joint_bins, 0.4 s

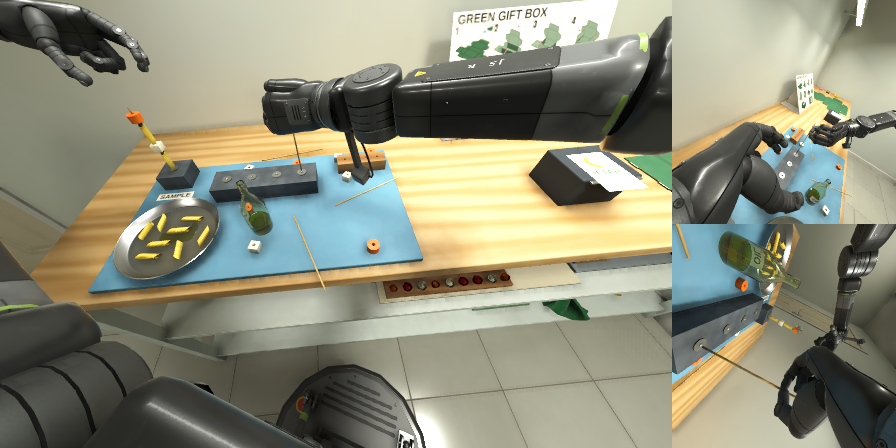R joints 125 -1 -107 85 23 -5 13, 528 278 197, 80 54 -26, -57 82 -3, 0, tips 18 39 106, 19 52 108, 6 43 68, -10 41 60, -21 40 55. L joints 137 75 -97 48 143 -106 1, 416 506 290, -22 -79 -57, -96 27 0, 66, tips 15 -6 125, 24 -87 125, 6 -87 125, -10 -40 66, -21 -39 60. Torso joints 182. Base. Head 20 43. Camera 152 32 397, 57 25 -79, 34 -94 -5

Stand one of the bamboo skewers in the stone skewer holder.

121 129 130 130 124 124 125 1 128 128 128 128 128 128 128 128 128 128 128 128 128 128 128 128 128 128 128 128 128 128 176 128 128 128 128 128 128 128 128 128 128 128 128 128 128 128 128 128 128 128 128 128
